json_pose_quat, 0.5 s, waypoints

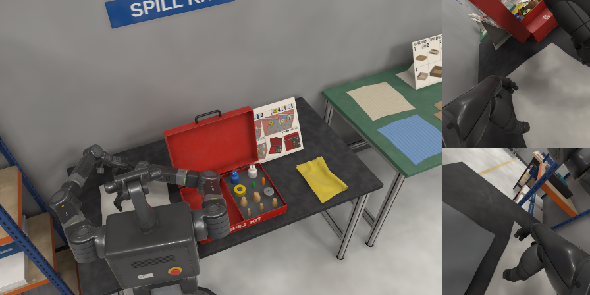R 398 149 75, 0 -1 -100, -15 99 -1, 79, tips 14 0 124, 24 94 125, 6 94 125, -10 40 66, -22 39 60. L 591 174 76, 0 0 -100, -15 99 0, 78, tips 15 0 124, 24 -93 126, 6 -93 125, -10 -40 66, -21 -39 60. Base. Camera -691 -177 1484, 70 -8 -71, -17 -98 -5
{"right": {"position": [0.398, 0.149, 0.075], "rotation": [0.001, 0.073, -0.997, 0.003], "gripper": 0.079, "thumb": [0.014, 0.000, 0.124], "index": [0.024, 0.094, 0.125], "middle": [0.006, 0.094, 0.125], "ring": [-0.010, 0.040, 0.066], "little": [-0.022, 0.039, 0.060]}, "left": {"position": [0.591, 0.174, 0.076], "rotation": [0.001, -0.074, 0.997, 0.000], "gripper": 0.078, "thumb": [0.015, 0.000, 0.124], "index": [0.024, -0.093, 0.126], "middle": [0.006, -0.093, 0.125], "ring": [-0.010, -0.040, 0.066], "little": [-0.021, -0.039, 0.060]}, "base": [0.000, 0.000, 0.000]}

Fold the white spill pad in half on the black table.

{"right": {"position": [0.395, 0.150, 0.076], "rotation": [-0.001, 0.073, -0.997, 0.004], "thumb": [0.015, 0.000, 0.124], "index": [0.024, 0.093, 0.125], "middle": [0.006, 0.093, 0.125], "ring": [-0.010, 0.041, 0.065], "little": [-0.021, 0.039, 0.059]}, "left": {"position": [0.587, 0.175, 0.078], "rotation": [0.002, -0.074, 0.997, 0.000], "middle": [0.006, -0.094, 0.125], "ring": [-0.010, -0.041, 0.066]}, "base": [0.021, -0.006, -0.002]}
